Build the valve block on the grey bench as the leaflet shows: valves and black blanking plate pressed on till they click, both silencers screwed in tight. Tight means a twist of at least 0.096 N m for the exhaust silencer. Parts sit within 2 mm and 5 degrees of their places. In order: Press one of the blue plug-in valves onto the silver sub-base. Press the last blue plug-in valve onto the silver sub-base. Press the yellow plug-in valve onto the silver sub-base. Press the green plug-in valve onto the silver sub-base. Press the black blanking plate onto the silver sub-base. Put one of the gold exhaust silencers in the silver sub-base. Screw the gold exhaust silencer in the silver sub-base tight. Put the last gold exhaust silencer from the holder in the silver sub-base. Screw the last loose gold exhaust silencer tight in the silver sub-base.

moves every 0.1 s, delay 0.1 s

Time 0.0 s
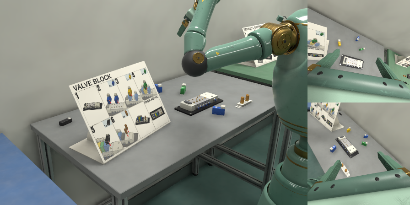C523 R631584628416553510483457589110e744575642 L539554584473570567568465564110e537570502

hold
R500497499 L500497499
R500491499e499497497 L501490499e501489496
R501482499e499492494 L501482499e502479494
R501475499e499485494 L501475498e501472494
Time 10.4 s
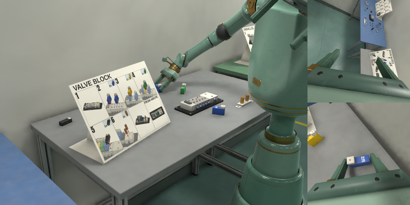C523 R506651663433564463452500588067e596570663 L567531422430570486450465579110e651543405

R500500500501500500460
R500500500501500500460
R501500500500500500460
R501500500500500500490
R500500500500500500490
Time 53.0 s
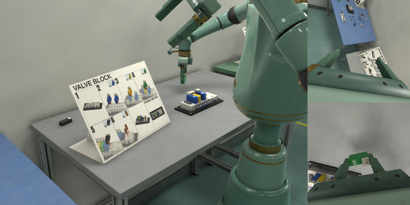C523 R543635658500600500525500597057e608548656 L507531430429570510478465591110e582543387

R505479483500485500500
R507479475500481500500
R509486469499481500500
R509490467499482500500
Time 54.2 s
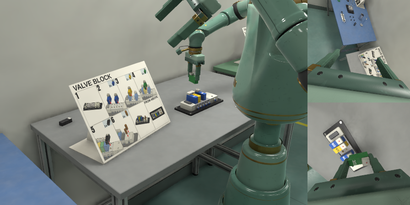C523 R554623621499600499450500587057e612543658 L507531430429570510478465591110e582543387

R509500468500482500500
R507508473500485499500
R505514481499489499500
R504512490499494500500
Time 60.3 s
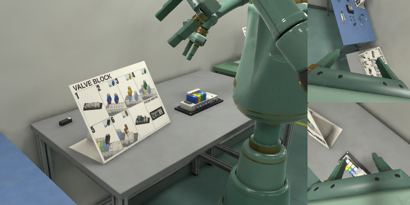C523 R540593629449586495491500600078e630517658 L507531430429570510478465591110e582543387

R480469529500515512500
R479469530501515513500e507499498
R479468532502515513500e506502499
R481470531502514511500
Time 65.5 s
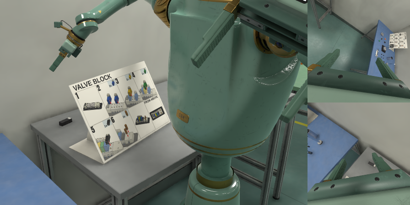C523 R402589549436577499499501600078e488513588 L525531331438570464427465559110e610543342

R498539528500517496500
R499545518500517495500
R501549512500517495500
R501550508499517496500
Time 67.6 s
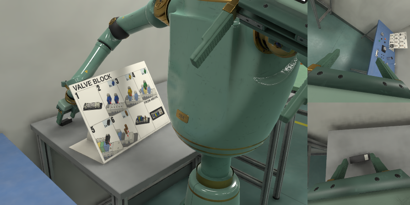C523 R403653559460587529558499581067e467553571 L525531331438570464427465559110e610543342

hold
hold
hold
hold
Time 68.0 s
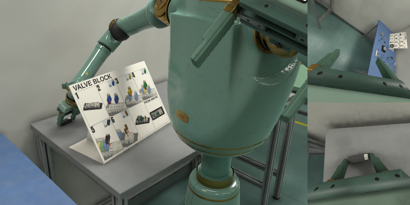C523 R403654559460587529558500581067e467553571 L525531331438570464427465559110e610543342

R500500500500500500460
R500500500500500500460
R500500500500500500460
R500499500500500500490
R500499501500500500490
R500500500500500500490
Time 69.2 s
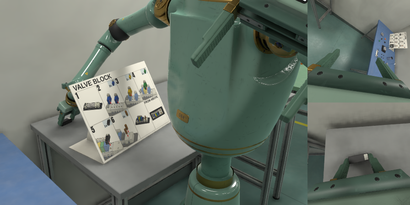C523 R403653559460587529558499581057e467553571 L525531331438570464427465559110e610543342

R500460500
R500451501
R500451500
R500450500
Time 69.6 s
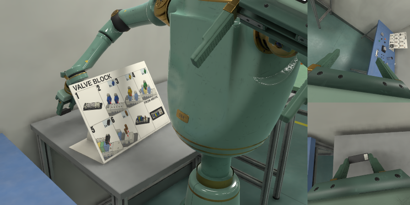C523 R403636559460587529558500582057e469542577 L525531331438570464427465559110e610543342

R500454500
R500471501
R500489500
hold
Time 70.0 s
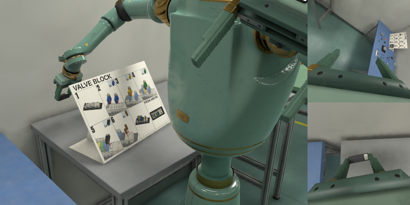C523 R403623559460587529558499581057e472535580 L525531331438570464427465559110e610543342

hold
hold
B497499496
B492497490
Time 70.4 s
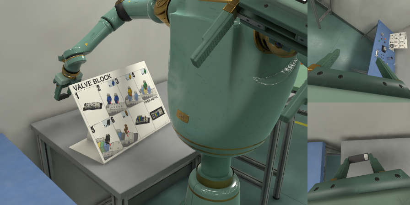C523 R403623560460587529558499581057e473535581 L524531331438570464427465559110e610543343

B485494483
B479492475
B473490467
B468488461
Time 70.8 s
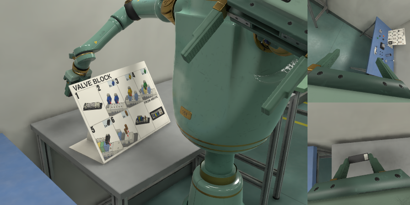C523 R416623577462587532564499577057e487535593 L520531341435570469432465564110e607543346

B463487456
B458486450
B454484444
R502499501500500501500 B451483441
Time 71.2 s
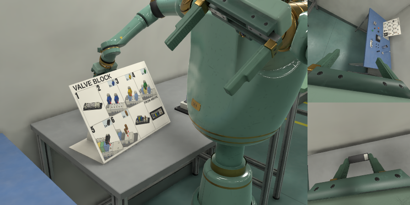C523 R450623614468587538576500565057e518535615 L514531363431570480443465574110e601543353

B448482439
B445482435
R501499500 B445482434
B444481433
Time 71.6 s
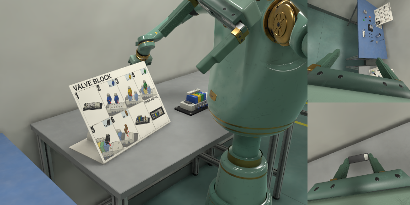C523 R490623644474587543585500552057e563535636 L512531386429570492456465583110e595543363

B445481434
B446482435
B447482436
B450483441
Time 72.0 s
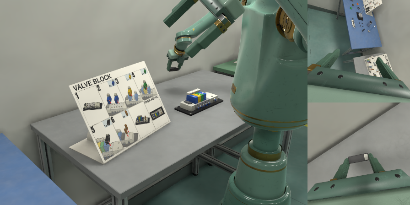C523 R548623673484587547595500533057e611535649 L515531416429570507475465590110e591543374

B452484444
B457485449
B462486454
B467488460
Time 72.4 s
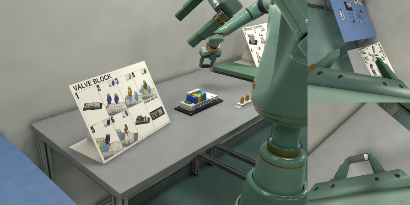C523 R587623684490587549598500520057e651534652 L520531434430570516487465593110e590543384

B472490466
B478492473
B484494481
B490496488
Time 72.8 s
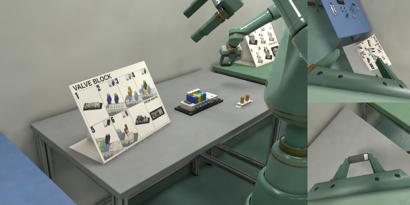C523 R611623688494587550599500512057e673535651 L525531444431570522494465594110e590543389

hold
hold
hold
hold
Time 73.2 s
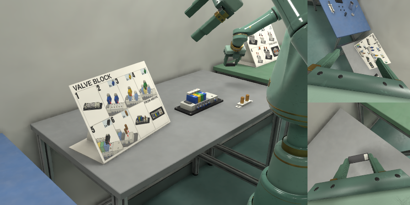C523 R613623689495587550599500511057e676535651 L524531446432570522495465594110e590543390

hold
hold
hold
R499500498500499500500
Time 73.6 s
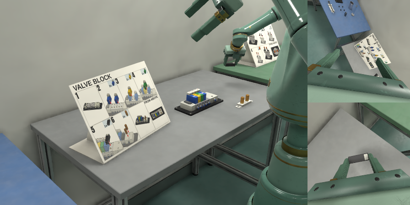C523 R613623689495587550599500511057e675535651 L524531446432570522495465594110e590543389

R493500492500492500500
R487500484500485500500
R484500480500481500500
R484500479500481500500
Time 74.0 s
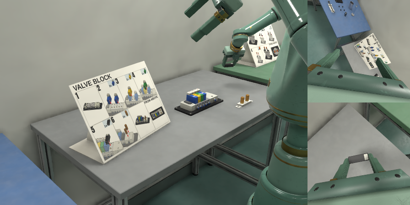C523 R609623683486587548596500529057e676534651 L524531446432570522495465594110e590543389

R484499479500481500500
R484500478500480500500
R484500479499480500500
R484500479499480500500
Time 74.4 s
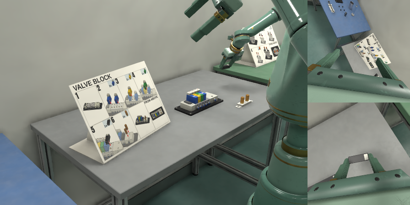C523 R602623674473587542584499554057e676534651 L524531446432570522495465594110e590543389

R483500478500481501500
R484500478500481501500
R485500478500481500500
R484500478500480500500
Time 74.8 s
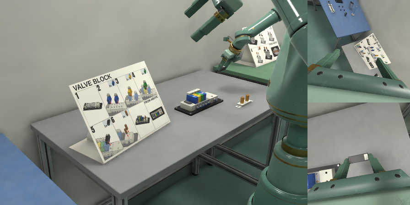C523 R595623665462587533565500576057e676535651 L524531446432570522495465594110e590543389

R484500478499480500500
R485500479499481500500
R485500478500481500500
R485500477500481500500
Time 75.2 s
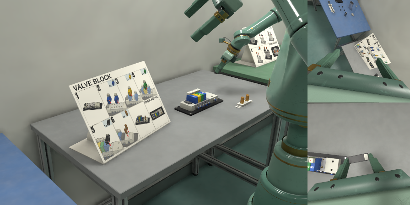C523 R589624656455587521542500591057e674536651 L524531446432570522495465594110e590543389

R485499477500481500500
R485499478499481500500
R485500478499480500500
R486500478500480500500
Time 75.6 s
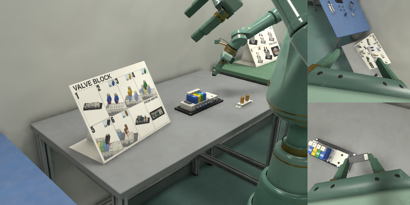C523 R582624646451587507514500599057e671539651 L524531446432570522495465594110e590543389

R486500478500481501500
R486500478500481501500
R486500477500481500500
R487500477500481500500
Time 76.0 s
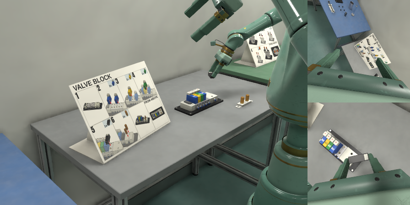C523 R576624636451587492483500599057e667542651 L524531446432570522495465594110e590543389

R487500477499480500500
R487500478500480500500e483506500
R487501478500481500500
R487502478500481500500
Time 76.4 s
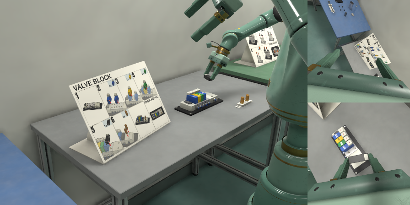C523 R571624628454587480459500591057e661545651 L524531446432570522495465594110e590543389

R488504478500481500500
R489507480500481500500
R490512483500483500500
R493515487500487500500
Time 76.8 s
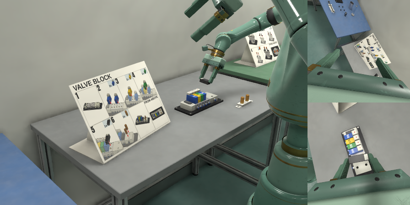C523 R566628618462587467434500575057e652550650 L524531446432570522495465594110e590543389

R496511492500492500500
hold
hold
hold
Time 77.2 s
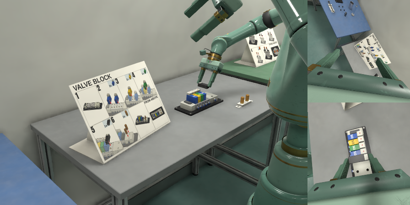C523 R565630617464587465431500572057e650552649 L524531446432570522495465594110e590543389

hold
R502502501
R503504501501500500500
R503506501
R501507501
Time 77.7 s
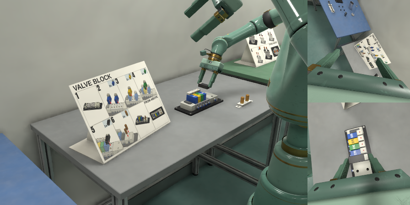C523 R566631617464587466431500572057e650553649 L524531446432570522495465594110e590543389

R500513500
R500519500
R501522500
R500519500
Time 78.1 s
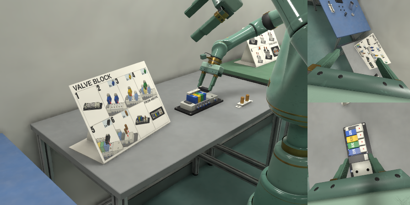C523 R566638617464587466430500572057e648556647 L524531446432570522495465594110e590543389

R501512500
R500504500
hold
hold
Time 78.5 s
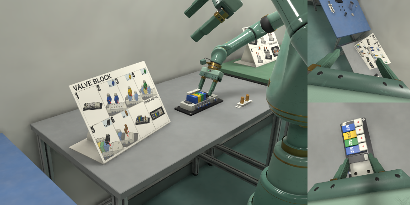C523 R566642617464587466431500572057e648558646 L524531446432570522495465594110e590543389

R499499499
R498500498500501499500
R498503498
R499505499500500500500
R500506500
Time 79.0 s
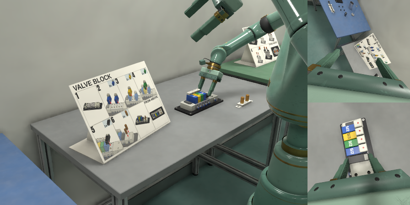C523 R565643617465587466431500572057e646559646 L524531446432570522495465594110e590543389

R501506500
R501506500
R501508500
hold
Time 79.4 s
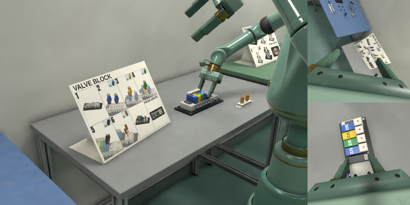C523 R565644617464587466431500572057e646560645 L525531445432570523495465594110e590543389

hold
hold
R501504500
R501500500
R500499500
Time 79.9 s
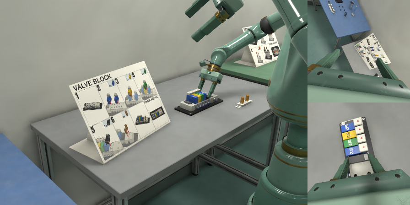C523 R565644617464587466431500572057e647559645 L524531446432570522495465594110e590543389

hold
hold
hold
R500500500
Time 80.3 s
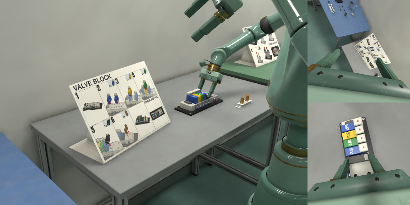C523 R565644617464587466431500572057e647559645 L524531446432570522495465594110e590543389

R500502500500500499521
hold
hold
hold
hold
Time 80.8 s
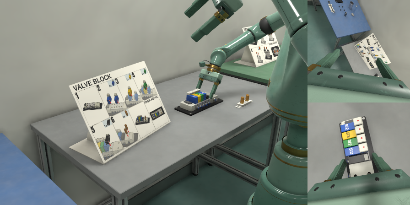C523 R565645617464587466431500572078e646560645 L524531446432570522495465594110e590543389

hold
hold
R500486500
R500473500
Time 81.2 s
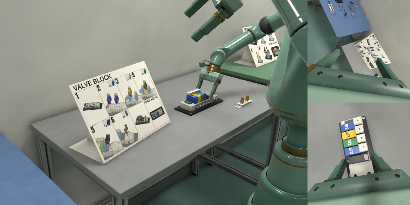C523 R565645617465587466431500572078e647559646 L524531446432570522495465594110e590543389

R500466500
R504468499
R520475497503500496500
R539484495507500492460
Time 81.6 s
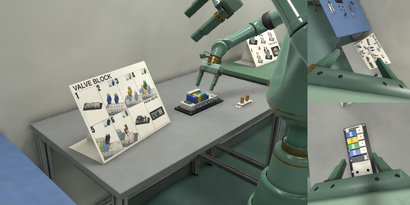C523 R566631617465588467431500572078e651551649 L524531446432570522495465594110e590543389

R551493494510500490460
R556501494511500488466
R559505494511500487500
R558506494511499487500
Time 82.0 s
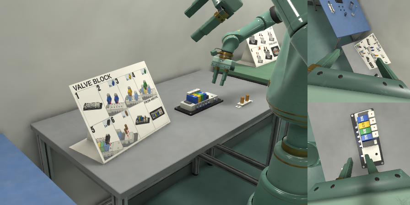C523 R591629614480596482431499573036e661545651 L524531446432570522495465594110e590543389

R557507494511499487500
R554510494511500487500
R542516496509500490500
R525520498506500493500
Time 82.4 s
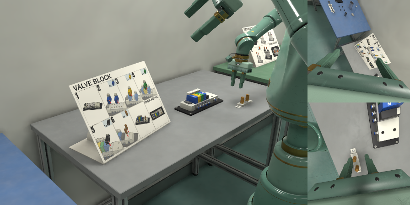C523 R610632612495600496431499572036e666544651 L524531446432570522495465594110e590543389

R512515499503500496500
hold
hold
hold
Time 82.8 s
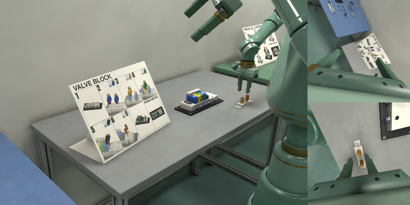C523 R615637612500600500431500573036e665546651 L524531446432570522495465594110e590543389

R500515500e492505499
R500529501500500500495
R501528501
R501518500500500500495
